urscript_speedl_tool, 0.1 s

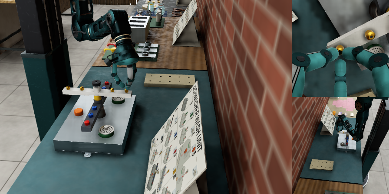R -76 509 1009, 0 100 0, -41 0 91, 9, tips 0 -13 152, 11 6 153, -12 7 152. Base. Camera 1504, 0 49 87, 100 0 0

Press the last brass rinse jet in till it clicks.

speedl(in_tool([0.000, 0.000, 0.000, 0.00, 0.00, 0.00]), a=5)
rq_move(254)
set_thumb([0.000, 0.014, 0.000])
set_index([-0.013, -0.007, 0.001])
set_middle([0.010, -0.005, 0.000])
set_base([0.000, 0.000, 0.00])
